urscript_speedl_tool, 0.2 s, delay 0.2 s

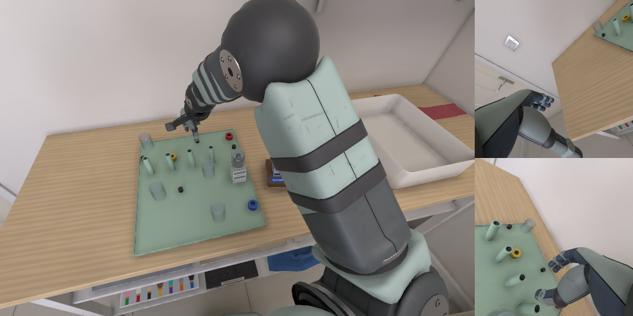R -135 450 499, 1 100 0, -49 1 87, 42, tips 12 12 105, 20 66 105, 6 67 105, -8 34 55. L -493 394 83, 0 100 0, 54 0 -84, 81, tips 13 10 103, 18 -89 104, 3 -89 105, -11 -90 102. Base. Head -33 48. Camera 598, 0 75 66, 100 0 0

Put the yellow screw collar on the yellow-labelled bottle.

speedl(in_tool([0.083, 0.135, 0.148, -0.02, -0.01, -1.24]), a=5) # right
rq_move(122) # right
set_thumb([0.000, 0.000, 0.000]) # right
set_index([0.000, 0.000, 0.000]) # right
set_middle([0.000, 0.000, 0.000]) # right
set_ring([0.000, 0.000, 0.000]) # right
speedl(in_tool([0.000, 0.000, 0.000, 0.00, 0.00, 0.00]), a=5) # left
rq_move(0) # left
set_thumb([0.000, 0.000, 0.000]) # left
set_index([0.000, 0.000, 0.000]) # left
set_middle([0.000, 0.000, 0.000]) # left
set_ring([0.000, 0.000, 0.000]) # left
set_base([0.000, 0.000, 0.00])
set_head([0.00, 0.00])
